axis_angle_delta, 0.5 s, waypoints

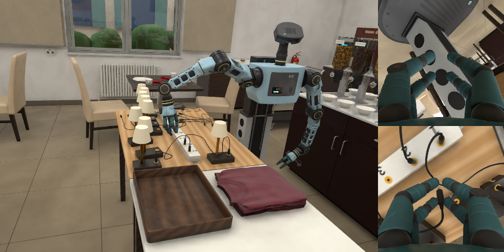R 181 -693 934, 18 17 -97, 84 -55 5, 4, tips 19 -10 131, 19 10 131, -19 12 132, -19 -12 132. L -26 223 508, -10 -77 -63, 66 -53 53, 17, tips 19 17 131, 19 -17 131, -19 -16 131, -19 17 131. Base. Camera 1447 -1061 1465, -88 32 -36, 31 95 7

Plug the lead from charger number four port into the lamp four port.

right position: -0.9 -2.1 -0.4; rotation: -0.65 0.17 0.74 25.8; index: 0.0 0.1 0.0; middle: 0.0 -1.9 -0.9; ring: 0.0 2.1 -1.0
left position: 0.0 0.0 0.0; gripper: 1.8; thumb: 0.0 0.0 -0.1; index: 0.0 -0.1 -0.1; middle: 0.0 0.0 0.0; ring: 0.0 0.0 0.0
base: 0.0 0.0 0.0
